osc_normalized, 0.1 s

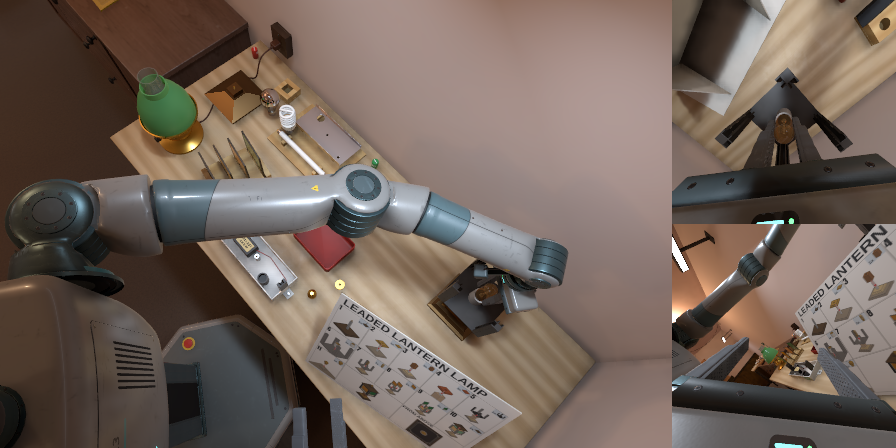R 366 -84 1033, 13 99 4, 51 -3 -86, 128. L 788 69 980, -1 0 -100, 8 100 0, 31. Base. Camera 382 -32 1927, 10 33 -94, 98 -22 3

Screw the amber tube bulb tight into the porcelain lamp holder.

[0.000, 0.000, 0.000, 0.000, 0.000, 0.000, -1.00, 0.000, 0.000, 0.000, 0.000, 0.000, 0.000, 0.54, 0.000, 0.000, 0.000]
